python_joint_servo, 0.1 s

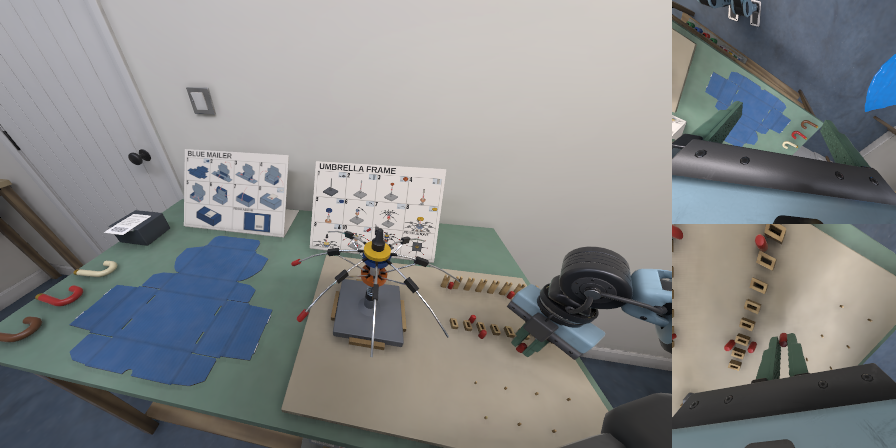R joints 130 95 -119 128 -99 81 109, 325 -441 889, 0 1 -100, -97 -25 0, 12. L joints 17 123 36 87 124 -115 17, 370 466 1292, 0 0 -100, 0 100 0, 110. Torso joints 431. Base. Head -12 36. Camera 185 -18 1357, 79 -17 -58, -21 -98 0
right.servo_j([2.267, 1.658, -2.068, 2.229, -1.722, 1.407, 1.902])
right.gripper.move(0.012)
left.servo_j([0.292, 2.139, 0.634, 1.511, 2.170, -2.010, 0.303])
left.gripper.move(0.110)
torso.move(0.431)
base.move(0.000, 0.000, 0.000)
head.move(-0.213, 0.626)

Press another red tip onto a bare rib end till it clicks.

right.servo_j([2.257, 1.505, -2.019, 2.043, -1.634, 1.398, 1.617])
right.gripper.move(0.010)
left.servo_j([0.293, 2.138, 0.634, 1.512, 2.170, -2.011, 0.304])
